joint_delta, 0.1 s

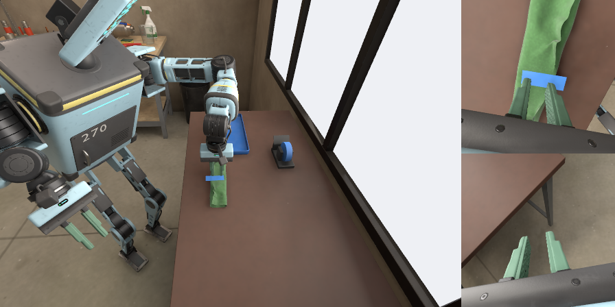R joints 134 74 -101 143 -119 77 -107, 449 -289 156, 61 0 -79, -1 -100 0, 24. L joints 124 29 -105 99 94 -78 12, 508 123 47, 0 1 -100, -83 -55 -1, 22. Torso joints 399. Base. Camera 826 -355 634, -37 66 -65, 86 51 3

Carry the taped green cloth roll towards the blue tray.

L500502501495501498493540 B500500500
